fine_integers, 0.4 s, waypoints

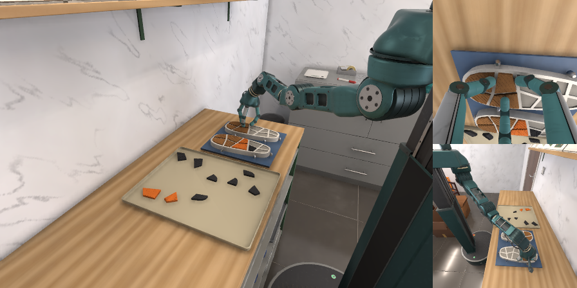R 390 -568 54, 13 10 -99, -67 74 -2, 42, tips 0 -28 152, 26 15 153, -26 15 152. Base. Camera 416 602 622, 9 -85 -51, -99 -11 1
38973,-56820,5409,-10748,27841,648,4245,0,-2817,15200,2625,1516,15264,-2606,1504,15226,0,0,0

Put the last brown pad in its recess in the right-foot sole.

40266,-56471,6515,-10670,27519,215,4057,0,-2935,15199,2422,1414,15163,-2505,1404,15226,5,0,1
